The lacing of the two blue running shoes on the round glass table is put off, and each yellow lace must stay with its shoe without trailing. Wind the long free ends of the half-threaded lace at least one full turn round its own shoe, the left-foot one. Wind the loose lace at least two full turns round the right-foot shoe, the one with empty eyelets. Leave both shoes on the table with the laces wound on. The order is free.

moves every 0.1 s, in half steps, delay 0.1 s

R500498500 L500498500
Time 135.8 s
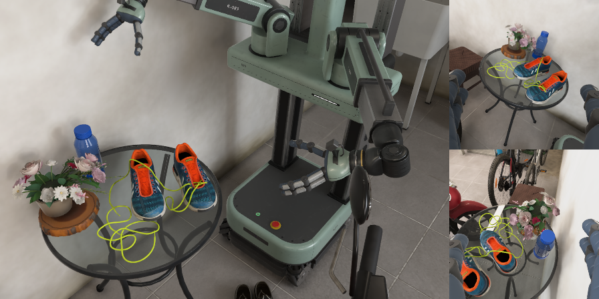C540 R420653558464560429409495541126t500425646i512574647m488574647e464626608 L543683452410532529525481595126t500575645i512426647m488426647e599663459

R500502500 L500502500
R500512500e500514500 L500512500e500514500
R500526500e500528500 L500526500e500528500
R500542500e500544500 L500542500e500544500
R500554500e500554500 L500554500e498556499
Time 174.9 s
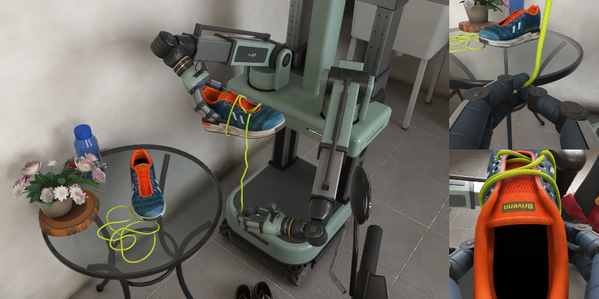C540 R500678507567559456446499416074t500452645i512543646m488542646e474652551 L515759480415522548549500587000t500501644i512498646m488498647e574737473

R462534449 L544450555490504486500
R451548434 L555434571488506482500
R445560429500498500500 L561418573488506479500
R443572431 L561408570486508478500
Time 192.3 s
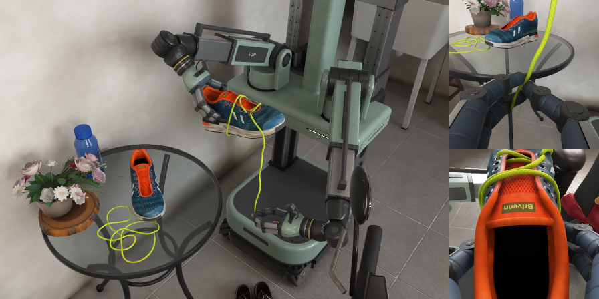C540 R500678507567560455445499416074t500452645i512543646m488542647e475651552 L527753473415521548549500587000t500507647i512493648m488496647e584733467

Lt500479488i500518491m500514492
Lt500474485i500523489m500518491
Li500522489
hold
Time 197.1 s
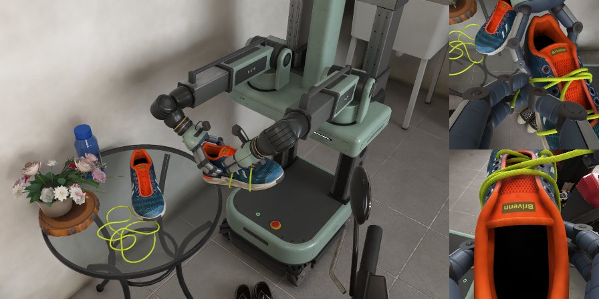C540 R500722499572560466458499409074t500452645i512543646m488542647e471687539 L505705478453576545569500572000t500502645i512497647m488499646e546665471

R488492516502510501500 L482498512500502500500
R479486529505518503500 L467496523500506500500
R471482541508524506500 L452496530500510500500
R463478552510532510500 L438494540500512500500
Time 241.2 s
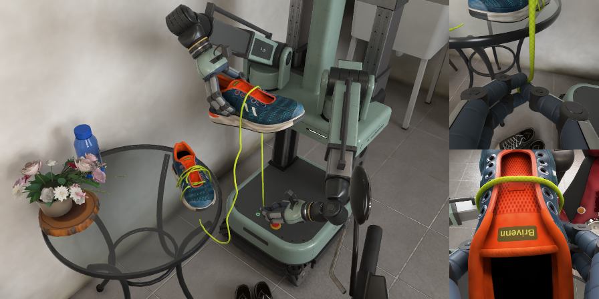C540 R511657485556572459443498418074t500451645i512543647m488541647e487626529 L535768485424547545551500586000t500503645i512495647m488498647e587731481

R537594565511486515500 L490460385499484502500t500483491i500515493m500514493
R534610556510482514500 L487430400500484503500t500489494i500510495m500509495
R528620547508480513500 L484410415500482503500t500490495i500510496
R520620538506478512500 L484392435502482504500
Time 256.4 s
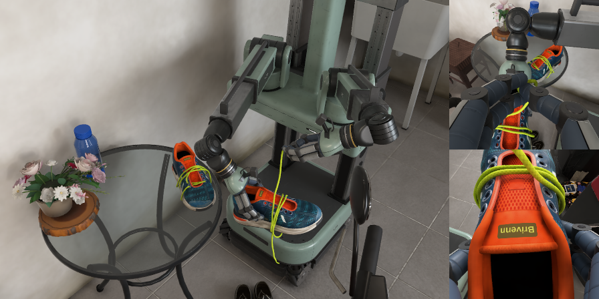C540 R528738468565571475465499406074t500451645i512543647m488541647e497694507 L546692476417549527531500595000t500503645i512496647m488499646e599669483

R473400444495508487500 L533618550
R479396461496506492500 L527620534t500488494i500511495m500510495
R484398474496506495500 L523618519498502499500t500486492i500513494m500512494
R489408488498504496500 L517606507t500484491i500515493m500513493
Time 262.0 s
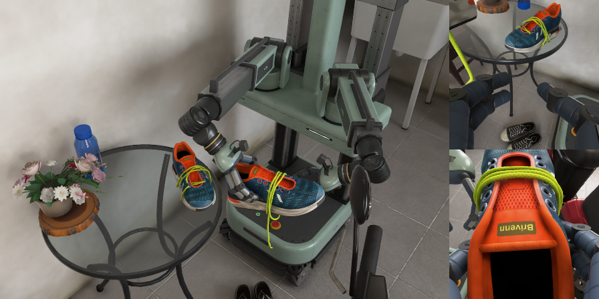C540 R523708459569566468459499409074t500451645i512542647m488541647e490672501 L553728483418549529533500594030t500524646i512477646m488477646e604698490

L507496505
L519492508
L530488514
R498496503 L548480515498498499500
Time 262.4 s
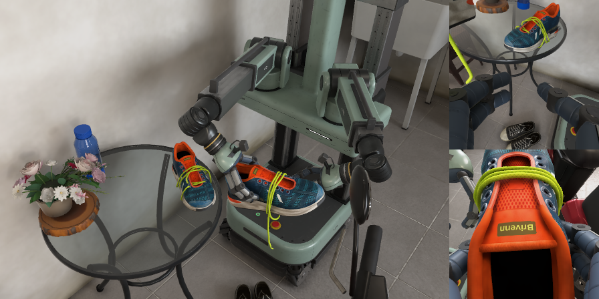C540 R523708459569566468459499409074t500451645i512542647m488541647e490672501 L556727484418549529533500594030t500524646i512477646m488477646e607697491

R495494504500502500500 L563474515
R485492511500504500500 L575468509497496500500
R472488519502508501500 L578466501496494499500
R451482532503514502500 L568468494496492499500
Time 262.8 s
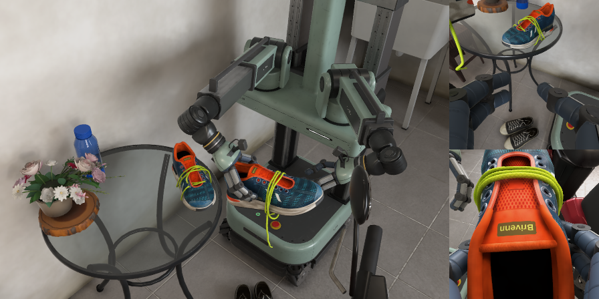C540 R521707460568566467457499410074t500451645i512542647m488541647e489671503 L568723485417550526531502595030t500524646i512477646m488477646e616693495

R430474544505520503500 L555474492496492499500
R411468557507526505500 L540482492496494499500
R398466565507530505500 L530486492496494499500
R392464571508534506500 L523490492496494499500
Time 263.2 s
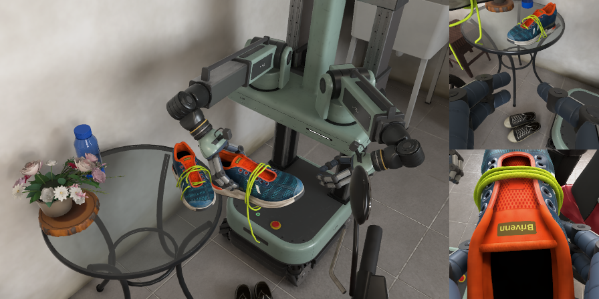C540 R507703469561569461445501417074t500451645i512542647m488541647e481666514 L576719484416551521527504596030t500524646i512477646m488477646e623690496

R388462573508534506500 L519492491
R385462573508534506500 L519492491497494500500
R385462573508534506500 L517492493497494500500
R385462573508534506500 L517492493496494499500
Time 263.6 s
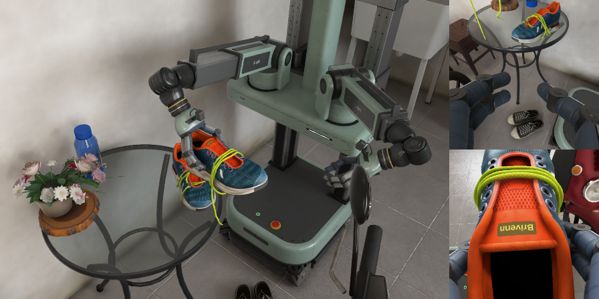C540 R487697481549573453429502430074t500451645i512542647m488541647e471659529 L580718482416551517523506597030t500524646i512477646m488477646e626689496

R388462573508534506500 L517492493496494499500
R389466571508532506500 L519492491
R390474569508532506500 L520492492496496499500
R395492566508530506500 L520492492496494499500
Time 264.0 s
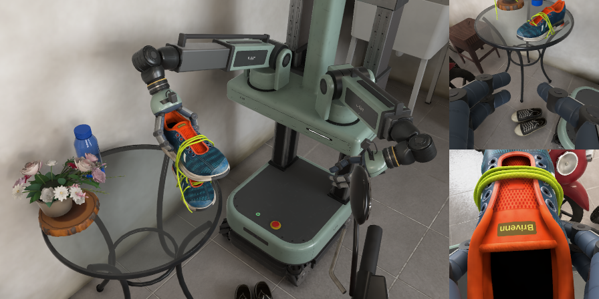C540 R467691493536577448416502445074t500451645i512542647m488541647e461652542 L583717480415552513520508598030t500524646i512477646m488477646e628688496

R404514560507528507500 L520494492
R419544553505526506500 L519494491498494499500
R431572547507522505500 L519494491498494499500
R441596542505518503500 L519492491496494499500
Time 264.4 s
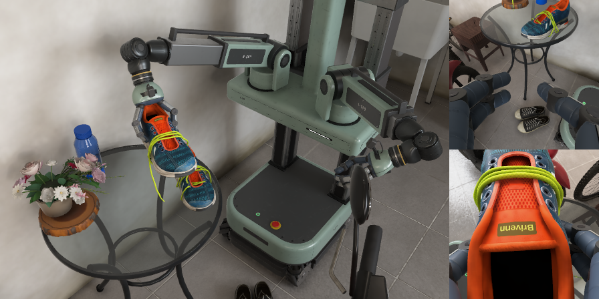C540 R451698502525581446409501460074t500451645i512542647m488541647e454656551 L586716479415552509517510598030t500524646i512477646m488477646e631687497

R446610542503516502500 L520492492496494499500
R454614548503512502500 L519492491496494499500
R459614559502508501500 L519492491
R463610567502504501500 L519492491497494500500
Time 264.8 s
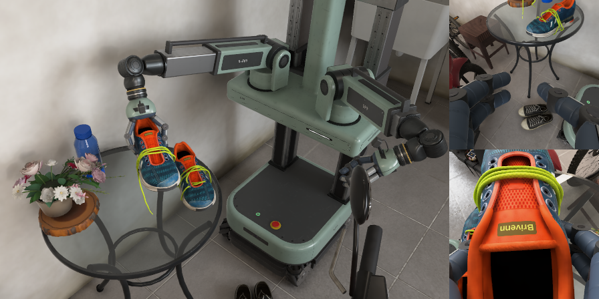C540 R442717510520582446406501467074t500451645i512542647m488541647e450672558 L590715477415553505513512598030t500524646i512477646m488477646e634686497

R464606575 L520492492496494499500
R467602575502502501500 L517494493
R471598570 L517494493496496499500
R476590552503500502500 L515494493497496500500
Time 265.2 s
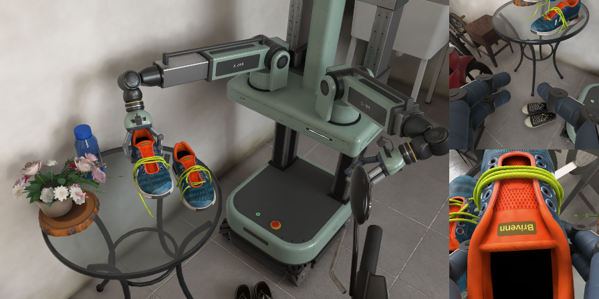C540 R436736523519582446405501468074t500451645i512542647m488541647e446688569 L593714475415553502511514598030t500524646i512477646m488477646e636685498

R483580532503500502500 L511494495
R490570508506500502500 L507496497
R497560490508500503500 L504498498500498500500
R501548481508500503500
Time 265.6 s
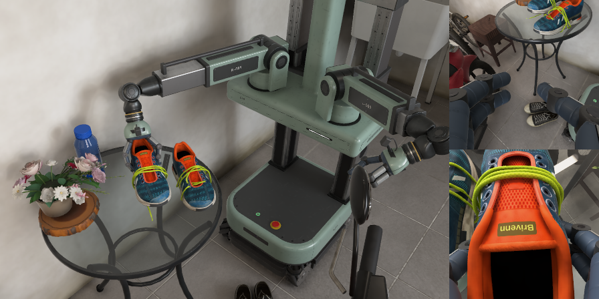C540 R434750526517584449405500468074t500451645i512542647m488541647e445698570 L595714475415553500509515598030t500524646i512477646m488477646e638685498

R502538480506500502500
R500528486
R500518493
R500510497
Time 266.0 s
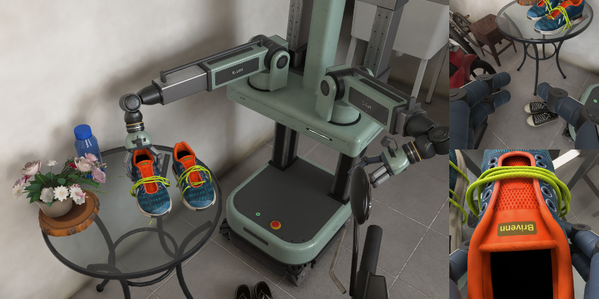C540 R434756523517586452405500468074t500451645i512542647m488541647e445702567 L595714475415553499509515598030t500524646i512477646m488477646e638685498

hold
hold
hold
R500502500502500501500t500520498i500483497m500485498
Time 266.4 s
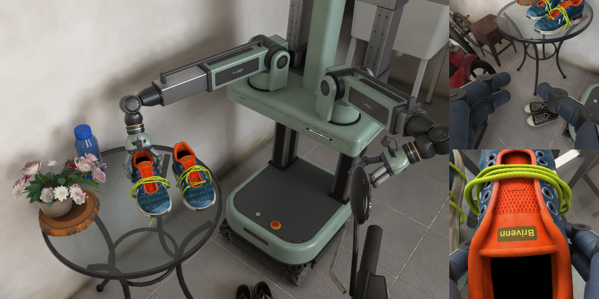C540 R434757523517586451405500468074t500451645i512542647m488541647e445703567 L595714475415553499509515598030t500524646i512477646m488477646e638685498

Rt500506500i500495500m500496500
R501500498t500499500i500501500m500501500
Rt500497500i500503500m500503500
Rt500495500i500506500m500506500
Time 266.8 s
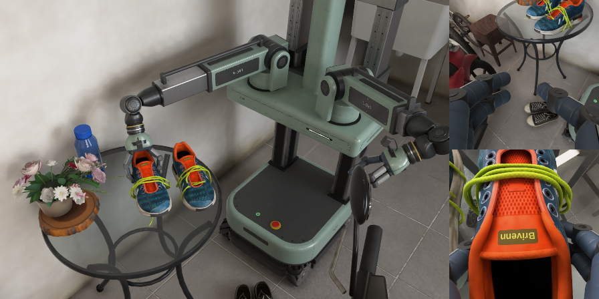C540 R434757523516586452405500468078t500449645i512545647m488543647e445703566 L595714475415553499509515598030t500524646i512477646m488477646e638685498

Rt500486500i500518499m500520499
Ri500516500m500518500
Rt500493500
Ri500503500m500504500
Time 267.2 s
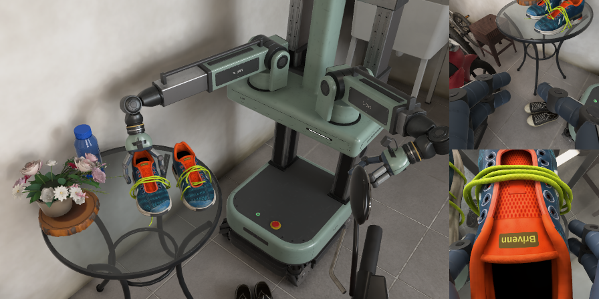C540 R434757523516586452405500468108t500436645i512561647m488561647e445703566 L595714475415553499509515598030t500524646i512477646m488477646e638685498

Rt500501500
Rt500501500
hold
hold
hold
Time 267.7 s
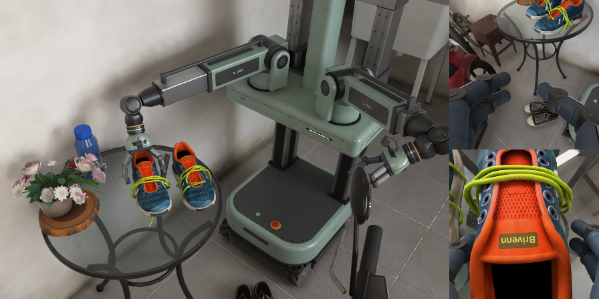C540 R434757523516586452405500468107t500438645i512561647m488561647e445703566 L595714475415553499509515598030t500524646i512477646m488477646e638685498

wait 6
R499498502
R499496502
R498490503
R497480508
R496466512
R495448521
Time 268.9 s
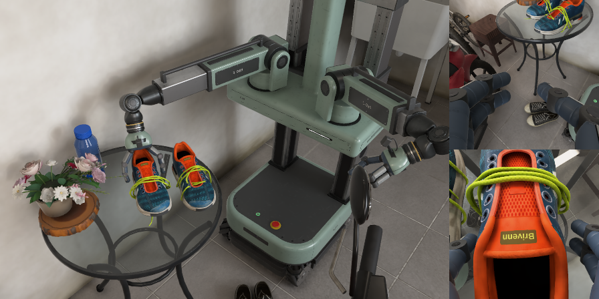C540 R434754524516586452405500468107t500438645i512561647m488561647e445701567 L595714475415553499509515598030t500524646i512477646m488477646e638685498

R493430527
R497412535
R504402537
R516394540
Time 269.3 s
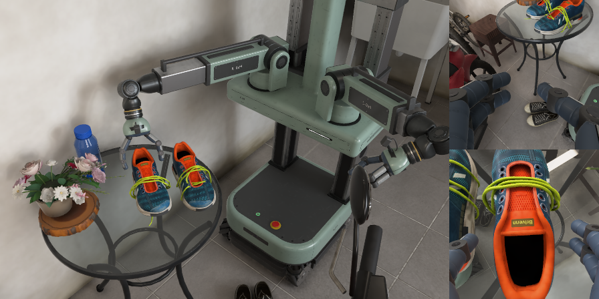C540 R434740529516586452405500468107t500438645i512561647m488561647e445689572 L595714475415553499509515598030t500524646i512477646m488477646e638685498

R524390542
R536388543
R542390542
R541400539
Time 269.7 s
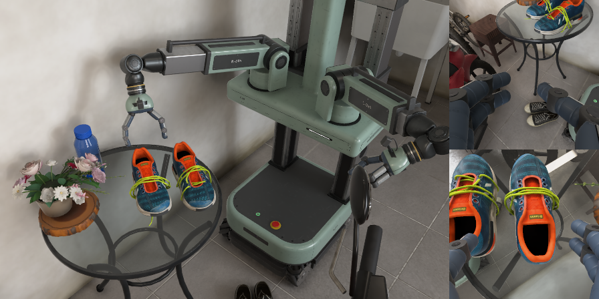C540 R439721537516586452405499468107t500438645i512561647m488561647e450674578 L595714475415553499509515598030t500524646i512477646m488477646e638685498

R536414533
R528434527
R519454518
R510474510
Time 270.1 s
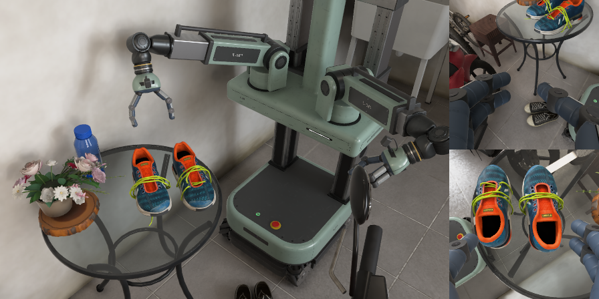C540 R444708542516586452405500468107t500438645i512561647m488561647e455664583 L595714475415553499509515598030t500524646i512477646m488477646e638685498

hold
hold
hold
hold
